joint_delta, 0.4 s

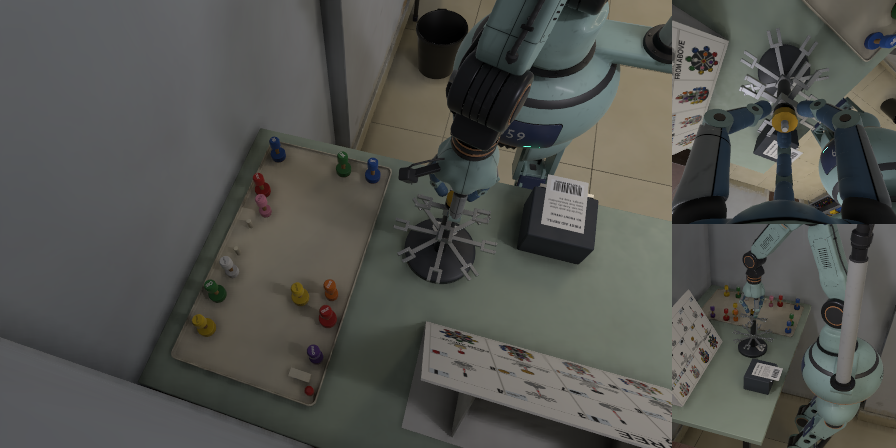R joints 14 14 126 2 36 160, 363 -93 994, -1 0 -100, -100 -7 1, 35, tips 0 -25 147, 22 13 147, -22 13 147. Torso joints 313. Base. Camera 775 -110 1677, -41 -20 -89, -32 94 -7

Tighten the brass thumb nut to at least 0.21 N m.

R501498501503499023501t500501500i499500500m500500500 B500500500
